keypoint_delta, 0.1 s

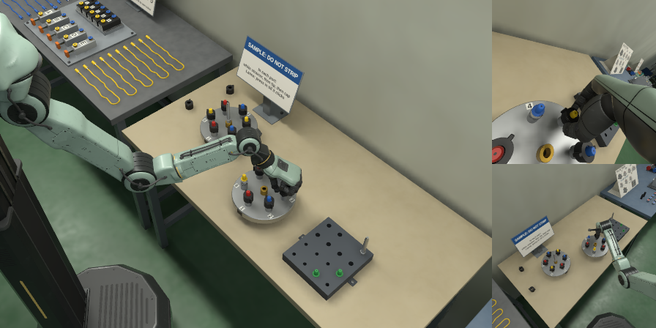R 128 1350 1060, 0 100 0, 98 0 -19, 19, tips 21 28 149, 20 80 150, 8 54 76, -14 51 67. Base. Camera 2328, 0 75 66, 100 0 0

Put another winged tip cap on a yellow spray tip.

R500500500493500502507499499t499494500i499507500m500500503r500498503 B500500500
